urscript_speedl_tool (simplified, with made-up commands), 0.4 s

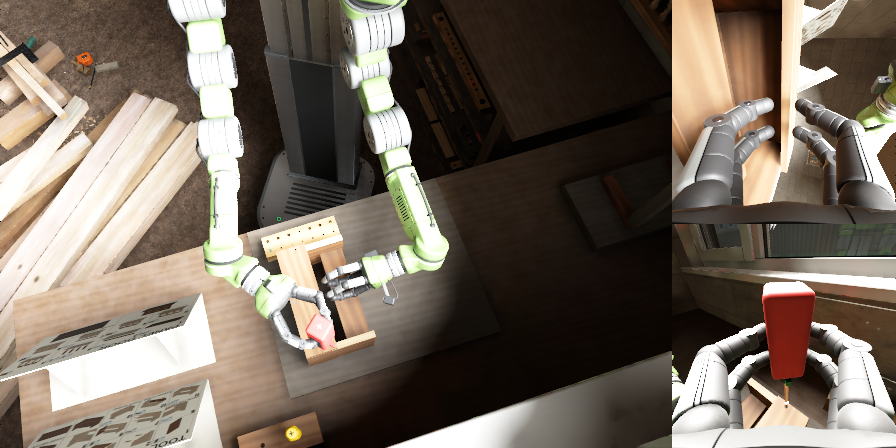R -55 1060 205, 79 14 -59, -60 -2 -80, 35, tips 18 -22 144, 18 29 147, -18 29 147, -18 -22 144. L -36 1233 341, -93 24 -30, -23 -97 -7, 23, tips 19 19 147, 18 -20 146, -18 -19 146, -18 19 147. Base. Camera 2208, -2 92 38, 100 2 0

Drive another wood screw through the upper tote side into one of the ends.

right: speedl(in_tool([-0.012, 0.000, 0.001, 0.00, 0.00, 0.00]), a=5)
right: rq_move(215)
right: set_thumb([0.000, 0.000, 0.000])
right: set_index([-0.003, 0.000, -0.005])
right: set_middle([-0.003, -0.002, -0.005])
right: set_ring([0.000, -0.005, 0.010])
left: speedl(in_tool([-0.001, 0.001, 0.000, 0.00, 0.00, 0.00]), a=5)
left: rq_move(209)
left: set_thumb([0.000, 0.000, 0.000])
left: set_index([0.000, 0.000, 0.000])
left: set_middle([0.000, 0.000, 0.000])
left: set_ring([0.000, 0.000, 0.000])
set_base([0.000, 0.000, 0.000])
